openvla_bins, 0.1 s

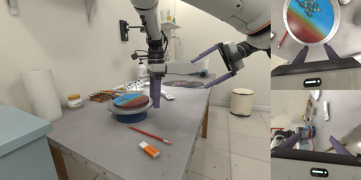R 303 -75 609, -84 51 19, 54 82 20, 128. L 83 51 578, 1 97 26, -8 -25 96, 71. Camera 261, -8 -96 -26

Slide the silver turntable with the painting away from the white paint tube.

128 128 128 128 128 128 255 117 129 127 128 128 128 140
